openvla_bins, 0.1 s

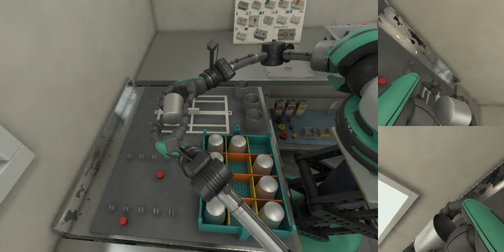R -44 -58 563, -31 75 -58, -92 -9 38, 52, tips 15 12 124, 24 80 125, 6 80 125, -10 42 56, -22 41 51. L -47 -17 526, 3 -74 67, 83 -36 -43, 74, tips 15 -2 125, 24 -92 126, 6 -90 125, -10 -40 66, -22 -39 59. Base. Camera 624, -7 -66 -74

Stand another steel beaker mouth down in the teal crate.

128 128 128 128 128 128 101 128 128 128 128 128 128 128 128 128 128 128 128 128 128 128 128 127 129 128 128 128 144 128 126 128 128 130 128 128 130 128 128 128 128 128 128 128 128 128 128
